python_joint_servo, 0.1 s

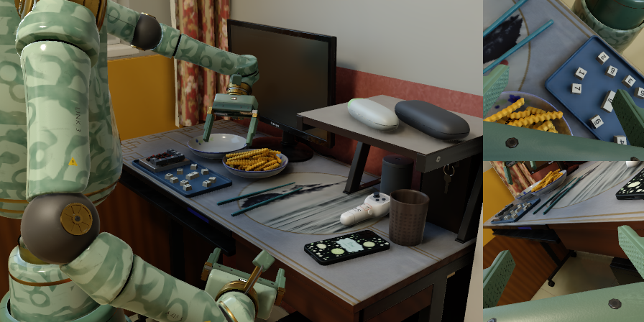R joints -13 37 -12 74 -57 75 -135, 317 -267 48, 50 86 -10, 82 -51 -27, 110. L joints 67 32 -83 46 150 -109 91, 473 234 119, -44 -50 -74, -74 67 -2, 110. Torso joints 386. Base. Camera -30 -1086 579, 36 87 -35, 92 -38 -1
right.servo_j([-0.224, 0.650, -0.217, 1.283, -0.992, 1.305, -2.364])
right.gripper.move(0.110)
left.servo_j([1.170, 0.554, -1.442, 0.806, 2.616, -1.909, 1.580])
left.gripper.move(0.110)
torso.move(0.386)
base.move(0.000, 0.000, 0.000)

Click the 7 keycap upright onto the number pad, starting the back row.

left.servo_j([1.170, 0.555, -1.445, 0.810, 2.609, -1.905, 1.584])
left.gripper.move(0.070)
